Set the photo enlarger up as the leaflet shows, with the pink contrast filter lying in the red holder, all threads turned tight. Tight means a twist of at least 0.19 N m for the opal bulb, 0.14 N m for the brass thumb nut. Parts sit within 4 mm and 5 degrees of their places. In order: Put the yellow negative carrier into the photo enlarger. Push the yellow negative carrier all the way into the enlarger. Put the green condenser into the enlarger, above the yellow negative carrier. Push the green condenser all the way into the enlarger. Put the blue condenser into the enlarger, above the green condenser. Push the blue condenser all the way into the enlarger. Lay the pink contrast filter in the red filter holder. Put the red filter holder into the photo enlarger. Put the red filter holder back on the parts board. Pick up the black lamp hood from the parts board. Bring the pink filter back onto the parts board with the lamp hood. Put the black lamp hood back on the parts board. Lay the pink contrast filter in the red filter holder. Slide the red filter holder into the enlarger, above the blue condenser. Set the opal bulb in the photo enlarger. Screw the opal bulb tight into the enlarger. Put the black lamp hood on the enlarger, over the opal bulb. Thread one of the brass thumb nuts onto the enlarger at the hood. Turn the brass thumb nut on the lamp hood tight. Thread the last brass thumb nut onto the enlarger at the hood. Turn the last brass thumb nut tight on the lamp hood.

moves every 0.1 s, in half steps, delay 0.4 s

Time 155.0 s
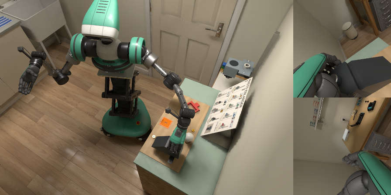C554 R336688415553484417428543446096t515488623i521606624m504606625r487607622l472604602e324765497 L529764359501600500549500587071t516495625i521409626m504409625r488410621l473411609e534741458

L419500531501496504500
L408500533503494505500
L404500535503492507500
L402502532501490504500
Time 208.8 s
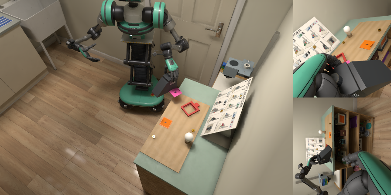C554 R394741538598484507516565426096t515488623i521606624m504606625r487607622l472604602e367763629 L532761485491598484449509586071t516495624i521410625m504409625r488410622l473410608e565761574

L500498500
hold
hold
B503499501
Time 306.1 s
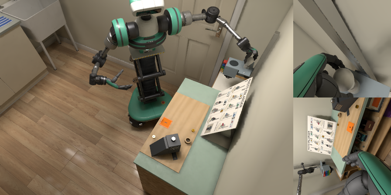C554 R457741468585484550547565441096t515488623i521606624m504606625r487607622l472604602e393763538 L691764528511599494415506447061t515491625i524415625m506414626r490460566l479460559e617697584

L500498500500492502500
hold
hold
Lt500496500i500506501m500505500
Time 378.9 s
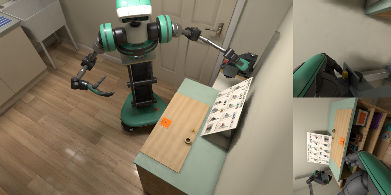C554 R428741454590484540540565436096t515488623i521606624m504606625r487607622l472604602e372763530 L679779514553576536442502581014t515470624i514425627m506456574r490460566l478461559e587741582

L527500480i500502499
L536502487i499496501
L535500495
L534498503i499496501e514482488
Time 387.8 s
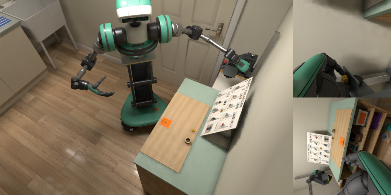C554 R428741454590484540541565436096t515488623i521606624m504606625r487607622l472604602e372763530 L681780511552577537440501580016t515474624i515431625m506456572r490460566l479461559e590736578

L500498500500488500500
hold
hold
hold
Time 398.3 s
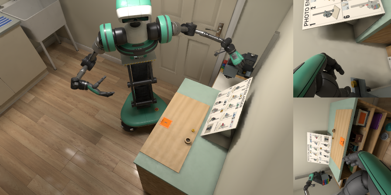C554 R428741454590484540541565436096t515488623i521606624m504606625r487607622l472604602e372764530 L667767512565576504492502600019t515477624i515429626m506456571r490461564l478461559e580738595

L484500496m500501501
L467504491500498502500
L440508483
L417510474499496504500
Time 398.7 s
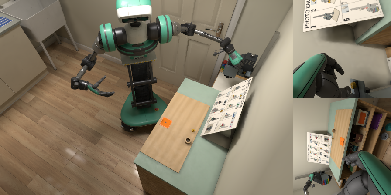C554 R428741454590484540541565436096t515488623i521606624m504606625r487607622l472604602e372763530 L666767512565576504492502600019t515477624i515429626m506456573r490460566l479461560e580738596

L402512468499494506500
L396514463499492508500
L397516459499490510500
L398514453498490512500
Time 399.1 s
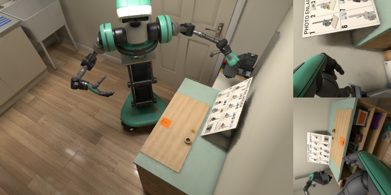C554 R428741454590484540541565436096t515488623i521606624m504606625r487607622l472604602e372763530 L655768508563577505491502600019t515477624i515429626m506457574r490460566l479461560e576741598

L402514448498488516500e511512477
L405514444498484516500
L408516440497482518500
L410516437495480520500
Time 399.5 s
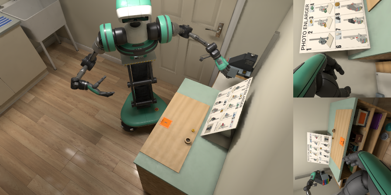C554 R428741454590484540541565436096t515488623i521606624m504606625r487607622l472604602e372763530 L633771500558581508484502599019t515477624i515429626m506457574r490460566l479461560e573746597

L415514431495480521500
L419514428493478523500
L424516424491476523500
L428516421488474525500
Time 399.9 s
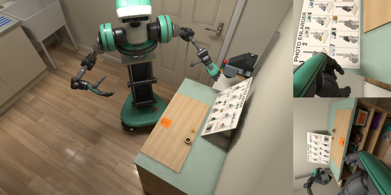C554 R428741454590484540541565436096t515488623i521606624m504606625r487607622l472604602e372763530 L614775488547587512472502596018t515477624i515429626m506457574r490460566l479461560e578749588

L435516418488472525500
L439516417486472524500
L445514415484472524500
L450512414482474524500
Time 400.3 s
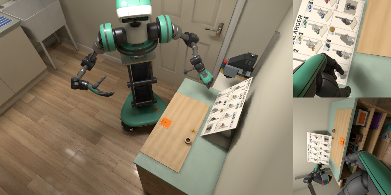C554 R428741454590484540541565436096t515488623i521606624m504606625r487607622l472604602e372763530 L597778473531594513455502589018t515477624i515429626m506457574r490460566l479461560e584751571

L458512415483474522500
L461514418481472521500
L467514419479472519500
L469512417479472517500
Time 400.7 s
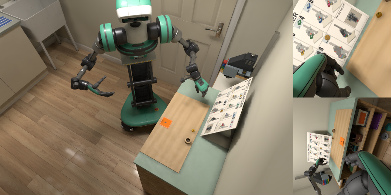C554 R428741454590484540541565436096t515488623i521606624m504606625r487607622l472604602e372763530 L585782456512599508438501578018t515477624i515429626m506457574r490460566l479461560e579760551

L473512417477472517500
L475512420477472517500
L481512421476472515500
L483512419476472515500
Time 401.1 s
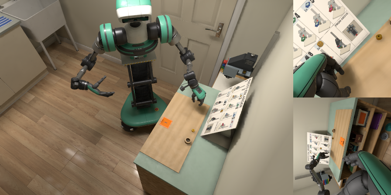C554 R428741454590484540541565436096t515488623i521606624m504606625r487607622l472604602e372763530 L578784440499600498425501566018t515477624i515429626m506457574r490460566l479461560e572764540

L485512419474472512500
L487512419474472510500e462492452
L491512424475472508500
L492512430477476509500
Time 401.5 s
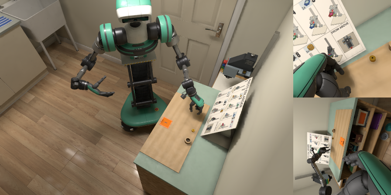C554 R428741454590484540541565436096t515488623i521606624m504606625r487607622l472604602e372763530 L572787420488597479412500548018t515476624i515429626m506457574r490460566l479461560e560767525

L495510447481480507500
L499506464487486504500
L503502482
L501500496496498499500
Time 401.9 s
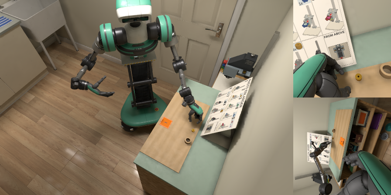C554 R428741454590484540541565436096t515488623i521606624m504606625r487607622l472604602e372763530 L569789404487591461405500531018t515476624i515429626m506457574r490460566l479461560e552764515

L502500502
hold
hold
hold
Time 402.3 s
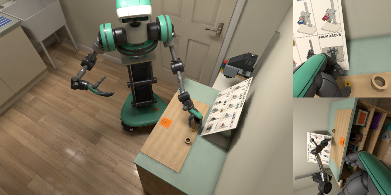C554 R428741454590484540541565436096t515488623i521606624m504606625r487607622l472604602e372763530 L569790399488588455403500525018t515476624i515429626m506457574r490460566l479461560e549763511

L498506498
L496512497
L495520495e508496497
L495526495502500500500e516492498
L497528495e512494498
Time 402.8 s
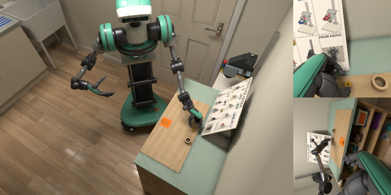C554 R428741454590484540541565436096t515488623i521606624m504606625r487607622l472604602e372763530 L569790399488588454403500525018t515476624i515429626m506457574r490460566l479461560e549763512

L496528497500502500500
L498522500
L498514500
hold
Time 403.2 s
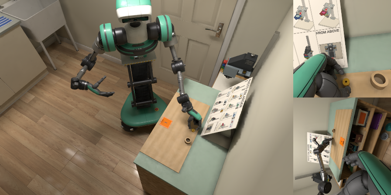C554 R428741454590484540541565436096t515488623i521606624m504606625r487607622l472604602e372763530 L568795398488589455403500525018t515476624i515429626m506457574r490460566l479461560e550763511

hold
hold
Lt500495500i500505500
hold
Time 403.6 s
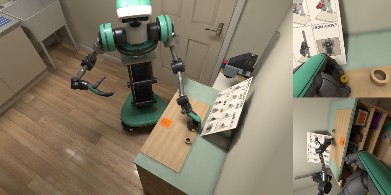C554 R428741454590484540541565436096t515488623i521606624m504606625r487607622l472604602e372763530 L568799397488588455403500526018t515476624i515429626m506457574r490460566l479461560e550763511

Lt500495500i500505500
Lt500495500i500506500
Lt500496500i500506500
Lt499496500i500506500
Lt500495500i500502500
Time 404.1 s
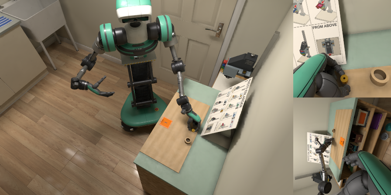C554 R428741454590484540541565436096t515488623i521606624m504606625r487607622l472604602e372763530 L568799397488588455403500526013t515473625i515433626m506457574r490460566l479461560e550763511

Lt500496499i501505499l500500499
Lt501492497i501509497m500500497r500500497l500500498
Li502510496l501500497
L500496500t501490497i501511497m500500497r500500497
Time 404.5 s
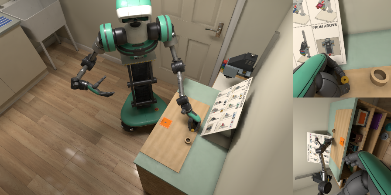C554 R428741454590484540541565436096t515488623i521606624m504606625r487607622l472604602e372763530 L568799397488588455403500526007t515469625i515438626m506457574r490460566l479461560e550763511

L500490500m500500497r500500497l501499497
L500474502i501509498m500500497r500500497
L495458503m500500497l500500498
L485450508m500500497r500500497l500500498
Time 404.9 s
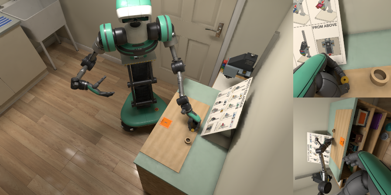C554 R428741454590484540541565436096t515488623i521606624m504606625r487607622l472604602e372763530 L568799397488589455403500526006t515469624i516439625m506457571r490460563l479461557e550763511

L469456516
L460470523m500500497r500499497l500499498
L463484521
L473496516m500500497l500499498
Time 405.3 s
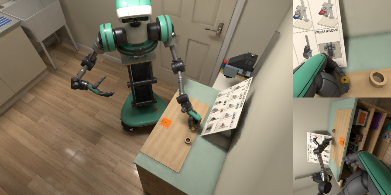C554 R428741454590484540541565436096t515488623i521606624m504606625r487607622l472604602e372763530 L566791398488588455403500526005t515468624i515439626m507456568r490460560l479461555e551763511

Lm500499498r499499498
hold
hold
Lt502491498m500499499r500498499l500499499
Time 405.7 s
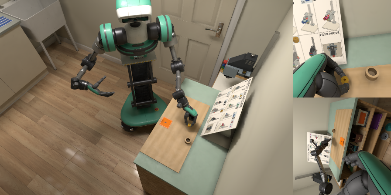C554 R428741454590484540541565436096t515488623i521606624m504606625r487607622l472604602e372763530 L559787402488588455403500525005t515468624i515439626m507456565r490459558l479460553e549765514

L498498500 B498502500
B493508499
B486517498
B478527498
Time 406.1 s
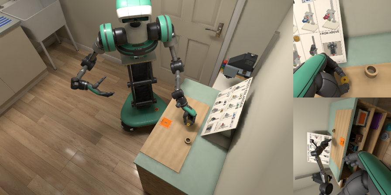C554 R428741454590484540541565436096t515488623i521606624m504606625r487607622l472604602e372763530 L559788402488588455403500526006t515468624i515439626m507455563r490458556l478459551e549765514

B473534498
B470537497
B469537496
B471535497
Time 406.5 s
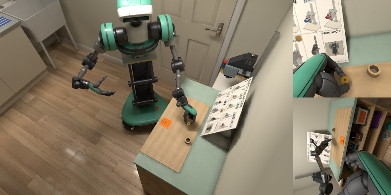C554 R431742459590483540541565436096t515488623i521606624m504606625r487607622l472604602e377763537 L562788407488589455403500526006t515468624i515439626m507455563r490457556l478458551e554765520

B475530498
B482523498
B489514498
hold
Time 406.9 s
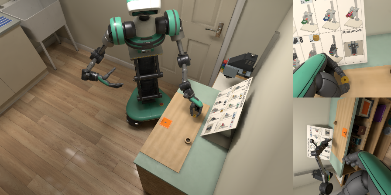C554 R443741474591484539540565435096t515488623i521606624m504606625r487607622l472604602e386763549 L574787421488588455404500527006t515468624i515439626m507455563r490457556l478458551e563765531

hold
hold
hold
hold
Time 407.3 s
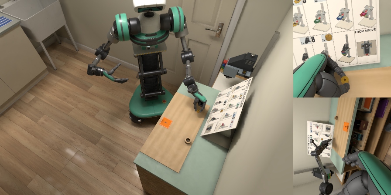C554 R450741483591484539539565435096t515488623i521606624m504606625r487607622l472604602e395763559 L580787429487588455404500527006t515468624i515439626m507455563r490457556l478458551e571765540

hold
hold
hold
hold
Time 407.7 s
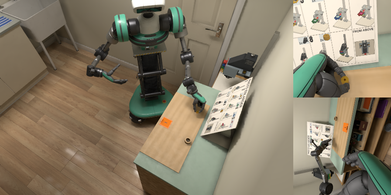C554 R449741481591484539539565435096t515488623i521606624m504606625r487607622l472604602e395763559 L579787428487588455404500527006t515468624i515439626m507455563r490457556l478458551e571765540

hold
L508494513
L518490527500498500500
L535484550500496500500
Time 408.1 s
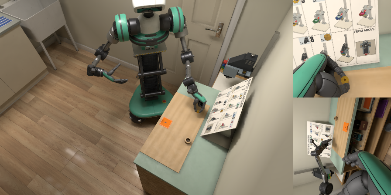C554 R449741482591484539539565435096t515488623i521606624m504606625r487607622l472604602e395763559 L579787428487588455404500527006t515468624i515439626m507455563r490457556l478458551e571765540

L547478567500494500500
L557474581500492500500
L560474587500492500500
L562474590500492500500
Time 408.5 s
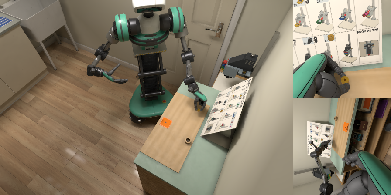C554 R449741482591484539539565435096t515488623i521606624m504606625r487607622l472604602e395763559 L583786433488588455403500526006t515468624i515439626m507455563r490457556l478458551e574767544

L562474590500492500500e540506572
L562476590500492498500e538500572
L562478590500492498500e532498573
L562478590500492500500e526496574
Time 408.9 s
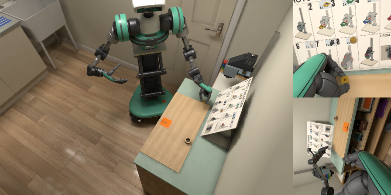C554 R449741482591484539539565435096t515488623i521606624m504606625r487607622l472604602e395763559 L595781450490588454402500521006t515468624i515439626m507455563r490457556l478458551e581770558

L562478590500492500500
L562478590500492500500
L562480590502492500500
L562480590502492498500
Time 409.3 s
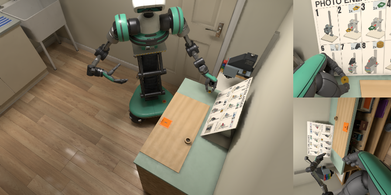C554 R449741482591484539539565435096t515488623i521606624m504606625r487607622l472604602e395763559 L608776469494588453401501515006t515468624i515439626m507455563r490457556l478458551e588770573

L562480590500492498500
L560482591500492500500
L558484591500490500500
L558484591500490498500e481492560
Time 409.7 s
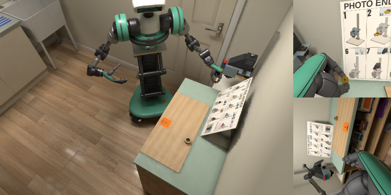C554 R449741482591484539539565435096t515488623i521606624m504606625r487607622l472604602e395763559 L621772487496588453400501510006t515468624i515439626m507455563r490457556l478458551e590769588

L558484591500492498500e480490558
L555486593500492498500e474492553
L555488595500492500500e471494546
L555488595500492500500
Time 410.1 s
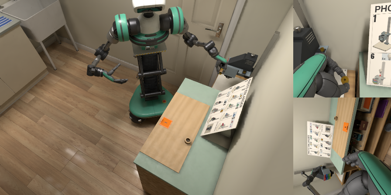C554 R449741482591484539539565435096t515488623i521606624m504606625r487607622l472604602e395763559 L633768506499588452400501503006t515468624i515439626m507455563r490457556l478458551e586768601

L557488595502490500500
L557490593500490498500
L560490591500492498500
L562492592500492500500
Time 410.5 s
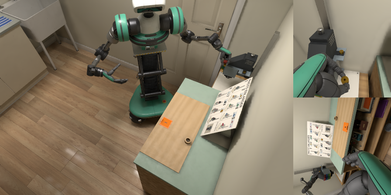C554 R449741482591484539539565435096t515488623i521606624m504606625r487607622l472604602e395764559 L643766523502588452400501499006t515468624i515439626m507455563r490457556l478458551e582767610

L564490590500492500500e499486522
L566494588500490498500e503484521
L569494583500490498500
L573500567500492498500
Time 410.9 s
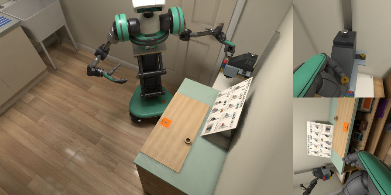C554 R449741482591484539539565435096t515488623i521606624m504606625r487607622l472604602e395764559 L657764544505588452400502492006t515468624i515439626m507455563r490457556l478458551e577766617

L580506546500494498500
L589518513
L595526483
L598530464502498500500
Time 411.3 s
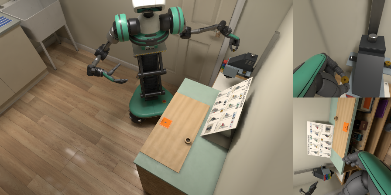C554 R449741482591484539539565435096t515488623i521606624m504606625r487607622l472604602e395763559 L671763561508588453401502487006t515468624i515439626m507455563r490457556l478458551e579763619

L591528458
L570522466
L546516476e531482480
L522508487
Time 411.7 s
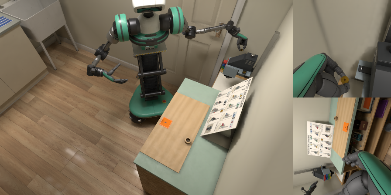C554 R449741482591484539539565435096t515488623i521606624m504606625r487607622l472604602e395763559 L690768560508588453401502485006t515468624i515439626m507455563r490457556l478458551e591759614

hold
hold
hold
L499500492
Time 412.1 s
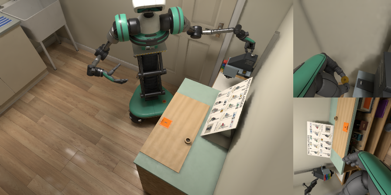C554 R449741482591484539539565435096t515488623i521606624m504606625r487607622l472604602e395763559 L701771555508588453401502485006t515468624i515439626m507455563r490457556l478458551e598756609

L500502486
L499504476500500498500
L496506469
L495506465
